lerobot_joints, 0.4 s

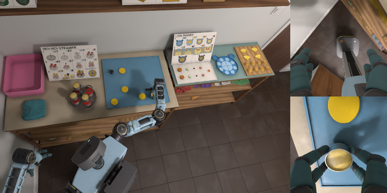R joints 100 128 -105 71 87 -82 -9, 73 -734 45, 0 0 -100, 69 -73 0, 38, tips 19 -26 131, 19 28 131, -19 27 131, -19 -26 131. L joints 145 53 -105 118 -48 101 -25, 327 178 348, 0 0 -100, 0 -100 0, 112, tips 19 66 131, 19 -66 131, -19 -66 131, -19 66 131. Torso joints 656. Base. Camera -115 73 1607, 14 -43 -89, -82 -55 14
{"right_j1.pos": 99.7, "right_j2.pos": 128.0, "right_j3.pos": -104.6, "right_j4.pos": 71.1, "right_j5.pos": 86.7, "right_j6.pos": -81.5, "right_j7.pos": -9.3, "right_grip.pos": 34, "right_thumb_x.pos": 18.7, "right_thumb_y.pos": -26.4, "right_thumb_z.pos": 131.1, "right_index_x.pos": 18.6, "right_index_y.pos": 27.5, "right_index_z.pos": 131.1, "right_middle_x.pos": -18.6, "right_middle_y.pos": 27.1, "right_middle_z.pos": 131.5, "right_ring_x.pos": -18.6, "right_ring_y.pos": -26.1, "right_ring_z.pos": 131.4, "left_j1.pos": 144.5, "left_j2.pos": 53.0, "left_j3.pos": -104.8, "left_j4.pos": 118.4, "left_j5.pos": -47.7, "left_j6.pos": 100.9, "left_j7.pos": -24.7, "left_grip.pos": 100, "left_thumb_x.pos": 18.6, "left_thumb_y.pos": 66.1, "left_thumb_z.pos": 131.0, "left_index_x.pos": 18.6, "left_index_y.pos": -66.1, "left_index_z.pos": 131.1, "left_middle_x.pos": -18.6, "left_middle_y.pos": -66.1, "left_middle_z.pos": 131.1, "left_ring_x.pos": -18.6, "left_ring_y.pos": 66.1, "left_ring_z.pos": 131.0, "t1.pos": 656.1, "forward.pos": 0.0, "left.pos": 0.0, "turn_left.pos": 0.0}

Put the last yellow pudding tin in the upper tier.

{"right_j1.pos": 97.5, "right_j2.pos": 128.5, "right_j3.pos": -100.5, "right_j4.pos": 76.7, "right_j5.pos": 86.6, "right_j6.pos": -84.5, "right_j7.pos": -6.1, "right_grip.pos": 18, "right_thumb_x.pos": 18.7, "right_thumb_y.pos": -9.4, "right_thumb_z.pos": 126.1, "right_index_x.pos": 18.6, "right_index_y.pos": 3.5, "right_index_z.pos": 122.7, "right_middle_x.pos": -18.6, "right_middle_y.pos": 2.1, "right_middle_z.pos": 122.5, "right_ring_x.pos": -18.6, "right_ring_y.pos": -2.1, "right_ring_z.pos": 122.4, "left_j1.pos": 144.5, "left_j2.pos": 53.1, "left_j3.pos": -104.8, "left_j4.pos": 118.5, "left_j5.pos": -47.8, "left_j6.pos": 100.9, "left_j7.pos": -24.8, "left_grip.pos": 100, "left_thumb_x.pos": 18.6, "left_thumb_y.pos": 66.1, "left_thumb_z.pos": 131.0, "left_index_x.pos": 18.6, "left_index_y.pos": -66.1, "left_index_z.pos": 131.1, "left_middle_x.pos": -18.6, "left_middle_y.pos": -66.1, "left_middle_z.pos": 131.1, "left_ring_x.pos": -18.6, "left_ring_y.pos": 66.1, "left_ring_z.pos": 131.0, "t1.pos": 656.2, "forward.pos": 0.1, "left.pos": 0.0, "turn_left.pos": 0.0}
